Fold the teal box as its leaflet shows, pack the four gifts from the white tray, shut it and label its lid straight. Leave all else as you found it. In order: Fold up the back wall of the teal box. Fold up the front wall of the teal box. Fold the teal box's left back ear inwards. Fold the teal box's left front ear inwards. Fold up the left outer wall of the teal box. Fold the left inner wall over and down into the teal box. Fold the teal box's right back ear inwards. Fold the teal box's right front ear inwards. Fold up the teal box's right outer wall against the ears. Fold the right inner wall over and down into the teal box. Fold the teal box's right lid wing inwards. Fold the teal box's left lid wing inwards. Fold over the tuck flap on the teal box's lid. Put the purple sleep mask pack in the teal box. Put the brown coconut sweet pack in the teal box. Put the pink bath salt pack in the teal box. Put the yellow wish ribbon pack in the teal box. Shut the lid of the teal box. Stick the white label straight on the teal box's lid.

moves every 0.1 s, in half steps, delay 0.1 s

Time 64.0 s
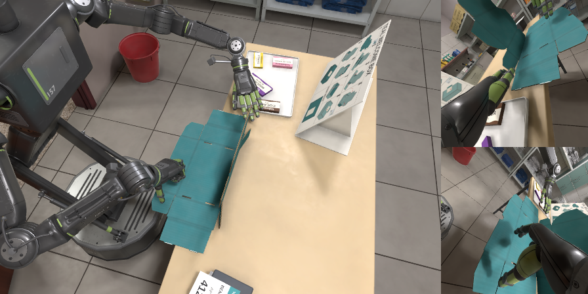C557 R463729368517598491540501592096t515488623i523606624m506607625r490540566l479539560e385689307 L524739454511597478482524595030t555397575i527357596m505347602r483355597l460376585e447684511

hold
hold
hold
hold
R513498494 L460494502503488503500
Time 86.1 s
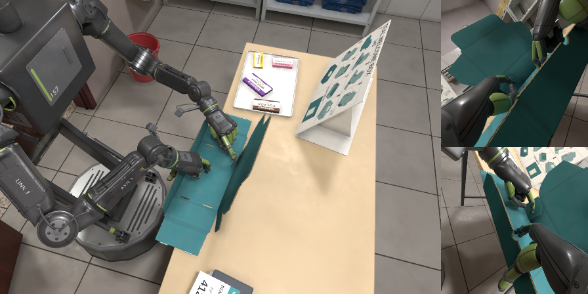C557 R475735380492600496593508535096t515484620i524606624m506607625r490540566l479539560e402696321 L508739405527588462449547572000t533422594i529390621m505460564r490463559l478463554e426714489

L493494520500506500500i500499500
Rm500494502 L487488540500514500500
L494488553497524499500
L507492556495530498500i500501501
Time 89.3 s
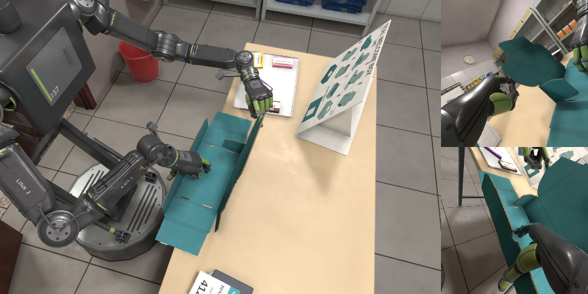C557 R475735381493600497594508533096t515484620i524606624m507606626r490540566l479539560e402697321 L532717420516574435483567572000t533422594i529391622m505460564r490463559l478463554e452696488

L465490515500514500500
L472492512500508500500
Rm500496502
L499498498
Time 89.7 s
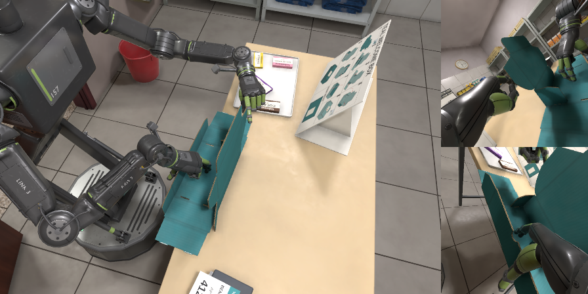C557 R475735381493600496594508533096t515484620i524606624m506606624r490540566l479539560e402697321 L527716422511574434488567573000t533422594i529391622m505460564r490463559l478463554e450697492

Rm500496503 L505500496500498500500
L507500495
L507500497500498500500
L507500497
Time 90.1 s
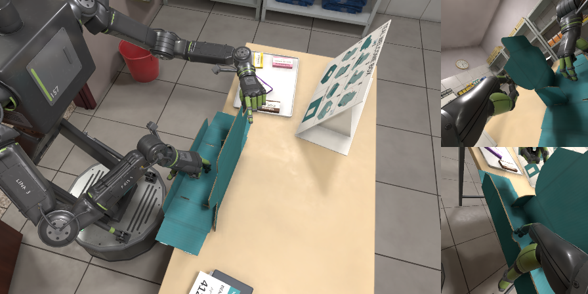C557 R475735381493600497594508533096t515484620i524606624m506606625r490540566l479539560e402697321 L528716422512574434487567573000t533422594i529391622m505460564r490463559l478463554e451697490

L507500497500498500500
L507500495
L507500495500498500500
L507500495
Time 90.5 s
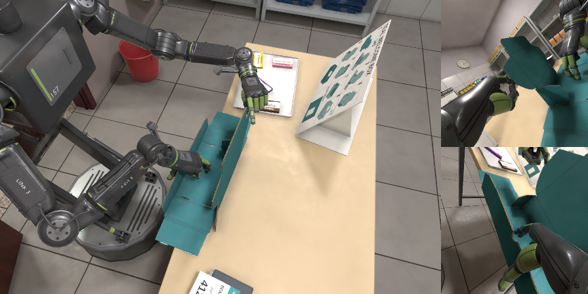C557 R475735381493600497594508533096t515484620i524606624m506606625r490540566l479539560e402697321 L530716421513574434486567573000t533422594i529391622m505460564r490463559l478463554e452696489

L507500497500498500500
L507500497500498500500
L509502496500494500500
L514504496500490500500
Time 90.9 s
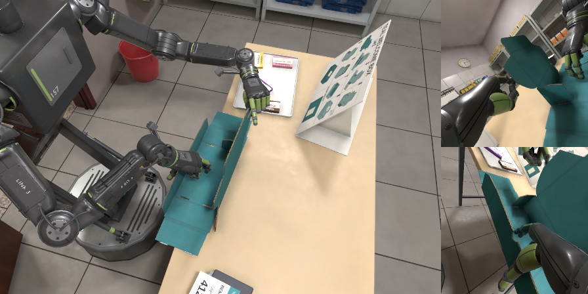C557 R475735381493600497594508533096t515484620i524606624m506606625r490540566l479539560e402697321 L532717420514574434484567572000t533422594i529391622m505460564r490463559l478463554e452696488

L522506515500490500500
L526506537502490499500
L505510552507492501500e492496536
L475518559510496502500
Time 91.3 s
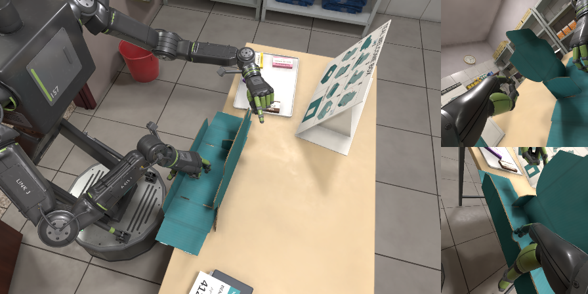C557 R475735381493600497594508533096t515484620i524606624m506606625r490540566l479539560e402697321 L536719427518576437479566573000t533422594i529391622m505460564r490463559l478463554e452695491

L447522560515500504500
L429524557518502506500
L419528550518504506500
L417532544518504506500
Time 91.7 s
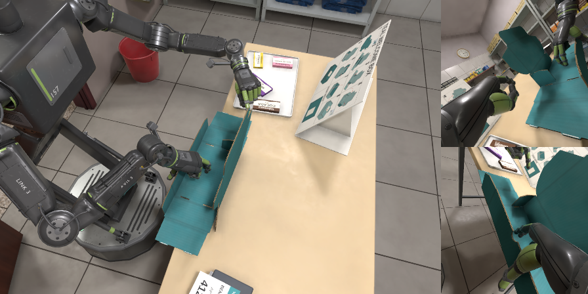C557 R475735381493600496594508533096t515484620i524606624m506606625r490540566l479539560e402697321 L522725440516583447477556580000t533422594i529391622m505460564r490463559l478463554e440698506

Rm500497502 L415534536518502506500e438496568
L413536531515502504500e437492566
L411536525515502504500
L410534523515500504500
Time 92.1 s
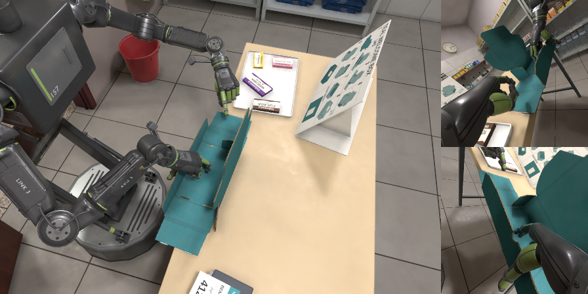C557 R475735381493600496594508533096t515484620i524606624m506606625r490540566l479539560e402697321 L503733448512590457477544586000t533422594i529391622m505460564r490463559l478463554e426697521

L407526522513496505500
Rm501497503 L406522519511492504500
L415516504508492503500
L429514482506492504500
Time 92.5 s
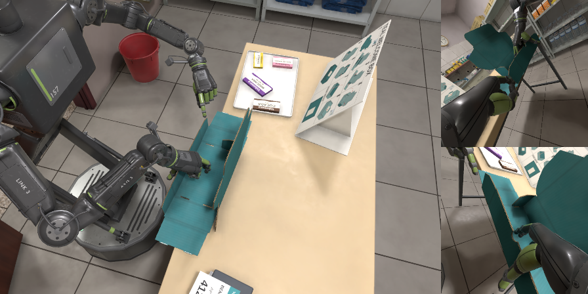C557 R475735381493600496594508533096t515484620i524606624m506607626r490540566l479539560e402697321 L483738452512593466471536589000t533422594i529391622m505460564r490463559l478463554e411691532

L461510454
R492524497m501496502 L488508436
L504504453
Rm501496501
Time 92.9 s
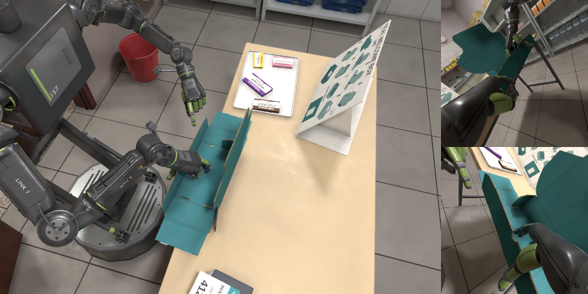C557 R475735381493600496594508532096t515484620i524606624m506607626r490540566l479539560e402697321 L478740443512594467469535588000t533422594i529391622m505460564r490463559l478463554e412694530

Rm501496501 L501500497
hold
Rt501500500
hold
Rm501495502 L502500499
hold
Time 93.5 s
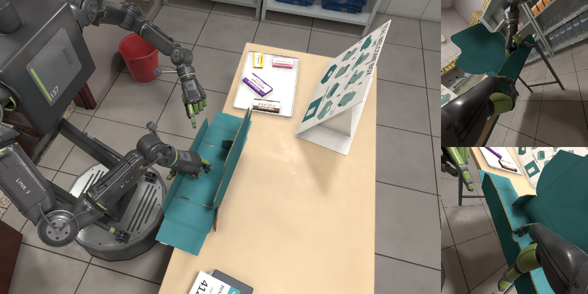C557 R475735381493600496594508532096t516484620i524606624m506607625r490540566l479539560e402697321 L478740443512594467469535588000t533422594i529391622m505460564r490463559l478463554e412694530

Rt499500500 L502500499
hold
Rt499501500
hold
L514500498499502498500
Rm501495503 L552504500497506499500
L585504494496514500500
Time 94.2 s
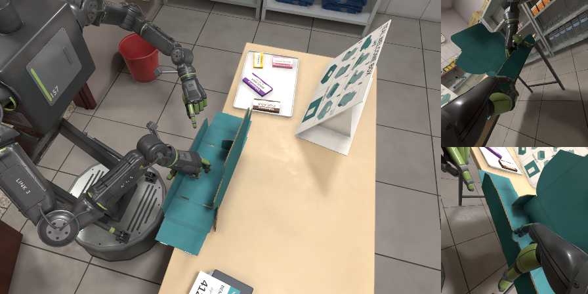C557 R475735381493600496594508532096t515484620i524606624m506607625r490540566l479539560e402697321 L480741443512593466470536589000t533422594i529391622m505460564r490463559l478463554e415696527

Rm501494503 L593498473497524499500
L581496455500532500500
L560492446500534500500
L540490446500534500500i499499499
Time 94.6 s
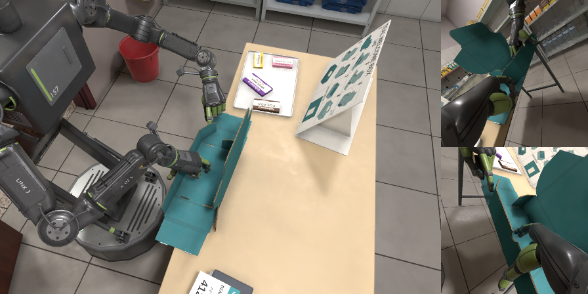C557 R475735381493600496594508532096t515484620i524606624m506606625r490540566l479539560e402697321 L498740436504593463488538592000t533422594i530391622m505460564r490463559l478463554e434700511

Rt499500500 L525490446502536499500i499498499
L514488446502536499500i499497499
L503488446500536500500
L492492447500536500500i500497499
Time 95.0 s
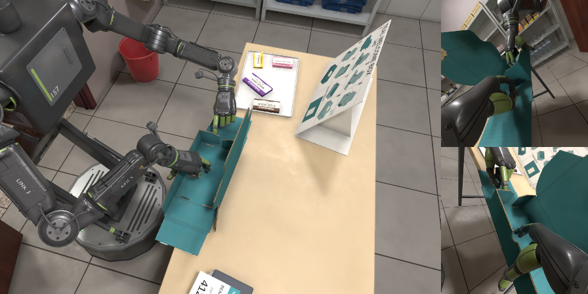C557 R475735381493600496594508532096t515484620i524606624m506606626r490540566l479539560e402697321 L502738424494593463514537592000t533422594i528392622m505460564r490463559l478463554e447698496

L481494450500536500500i501497499
L474496459500530500500
Rm500496501 L476498475500518500500i501497499
L483500490500508500500
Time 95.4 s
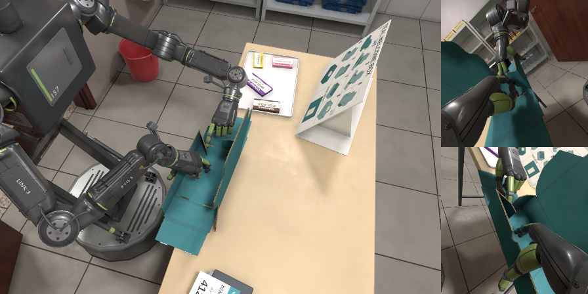C557 R475735381493600496594508533096t515484620i524606624m507606626r490540566l479539560e402697321 L498737415486593465536538585000t533422594i528390621m505460564r490463559l478463554e452697487

L485500496500504500500
L493500499
L517498510500494500500i501500500
Rm501495503 L538498523500486500500
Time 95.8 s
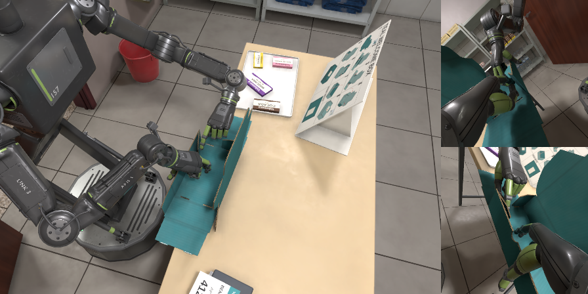C557 R475735381493600496594508533096t514484620i524606624m506606624r490540566l479539560e402697321 L496737414485593465538538585000t533422594i528388621m505460564r490463559l478463554e452697487

L539498535500480500500
L528498545500478500500i501501500
L513498551500476500500i500501500
L499498553499474498500
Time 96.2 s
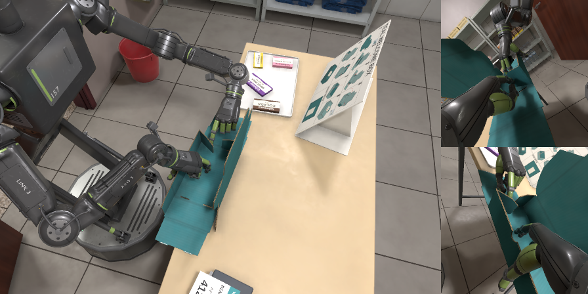C557 R475735381493600496594508533096t514484620i524606624m507606625r490540566l479539560e402697321 L503737422490593463524538589000t533422594i529389621m505460564r490463559l478463554e450697494

Rt500500501 L483500553497470499500e445512576
L469502550494468501500e432512581
Rm500496503 L457504547491468499500
L450508545488468498500
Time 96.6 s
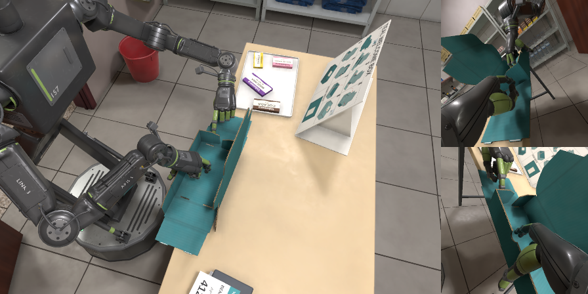C557 R475735381493600496594508532096t515484621i524606624m506606625r490540566l479539560e402697321 L500738434499591459504541591000t533422594i529390621m505460564r490463559l478463554e436699510

Rt500500499 L447506544486468497500
L448508542484468498500
L450514536485468500500
L457526527487470499500
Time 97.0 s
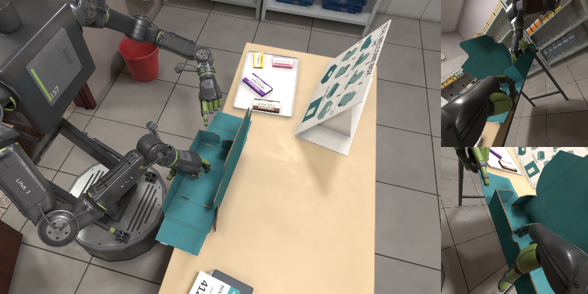C557 R475735381493600496594508533096t514483620i524606624m506607626r490540566l479539560e402697321 L489739443512587451482550585000t533422594i529390621m505460564r490463559l478463554e414701522

L470546511485470496500
Rt500500501 L481562495484470494500
L486572487484468494500
Rm501495501 L489564485487472495500
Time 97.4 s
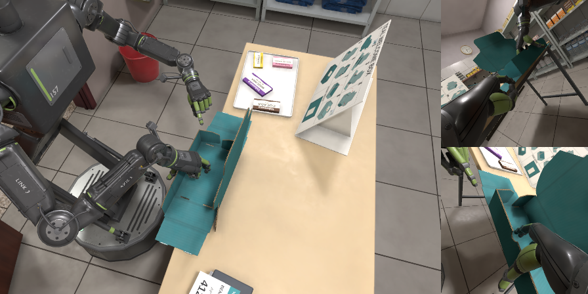C557 R475735381493600496594508533096t515484621i524606624m506607626r490540566l479539560e402697321 L483750445526580446466560572000t533422594i529390621m505460564r490463559l478463554e396710515

L493538490492484497500
Rt500500499
hold
hold
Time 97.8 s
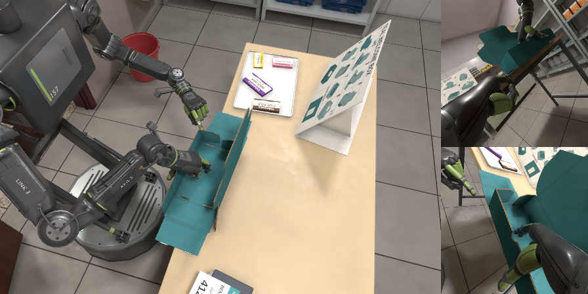C557 R475735381493600496594508532096t515483620i524606624m506607625r490540566l479539560e402697321 L482757443534576445460565565000t533422594i529390621m505460564r490463559l478463554e391713509

hold
Rm501494503 L524500479499500498500
L543500462497502497500
L542486465497504497500e546506485
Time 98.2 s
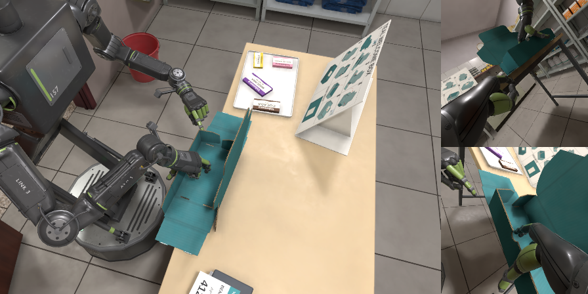C557 R475735381493600496594508532096t515483620i524606624m506608625r490540566l479539560e402697321 L485757441534576444461566565000t533422594i529390621m505460564r490463559l478463554e396715506

L532470478497506499500
L520454487498514501500
L516444491500524500500i499499500
Rm501493502 L518446490500532500500
